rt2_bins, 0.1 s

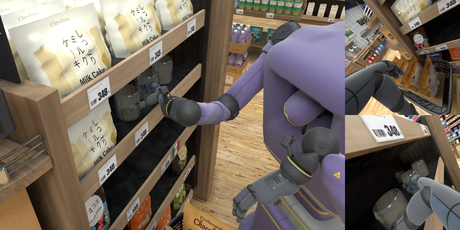R 636 -247 334, 82 -50 -28, -51 -86 2, 83, tips 17 -20 99, 26 98 104, 7 98 104. L 466 189 255, 0 0 -100, -100 0 0, 83, tips 17 11 104, 26 -92 107, 7 -92 107. Camera 799 542 808, -27 -78 -56, -95 32 1

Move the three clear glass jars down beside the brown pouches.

0 136 122 127 128 128 128 0 128 129 129 128 126 128 128 126 128 128 128 128 128 128 128 0 128 128 128 128 128 128 128 128 128
